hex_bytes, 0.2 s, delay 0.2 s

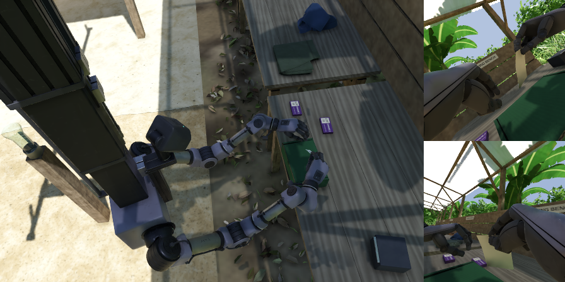R 320 1153 718, 11 41 90, 54 -79 29, 0, tips 15 43 122, 21 54 125, 5 54 125, -12 43 56, -28 40 51. L 311 1209 853, 71 66 -25, -62 75 22, 10, tips 15 -34 124, 21 -58 125, 5 -61 125, -12 -60 121, -31 -61 109. Base. Camera 1346, -9 81 58, 99 11 0

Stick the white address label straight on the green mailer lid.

7F88157FC800800800FE6800800800800800800800800800800800800800800800800800800800800800FA380679B7EB8018357FB8008147FB800800800800800800800800800
